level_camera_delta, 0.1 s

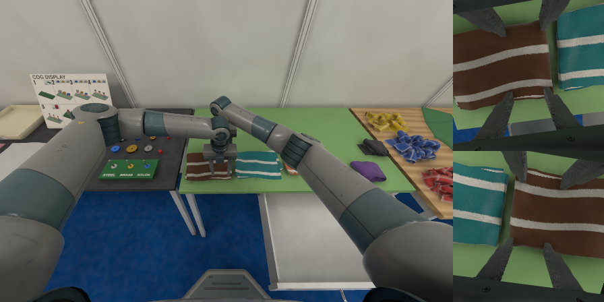R -19 635 563, 1 100 -1, -100 1 -1, 60. L -26 634 436, 0 100 0, 100 0 1, 60. Base. Head 0 48. Camera 1472, 0 75 67, 100 0 0

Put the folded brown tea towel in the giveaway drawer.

R496507498500500500500 L505507501500500500500 B500500500
